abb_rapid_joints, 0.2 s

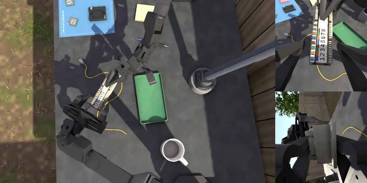R joints 67 24 106 -140 35 56, 361 42 964, 70 69 -19, -9 -18 -98, 26. L joints 29 28 81 53 78 74, 399 98 959, -38 -68 -62, -87 50 -1, 66. Camera 258 243 1836, 0 -20 -98, -100 0 0
T_ROB_R: MoveAbsJ [66.9,23.9,106.5,-139.5,35.3,56.0], vmax, fine, tool0;
T_ROB_R: g_MoveTo 26.0;
T_ROB_L: MoveAbsJ [29.3,28.2,80.9,52.9,78.2,74.1], vmax, fine, tool0;
T_ROB_L: g_MoveTo 66.0;

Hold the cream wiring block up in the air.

T_ROB_R: g_MoveTo 16.0;
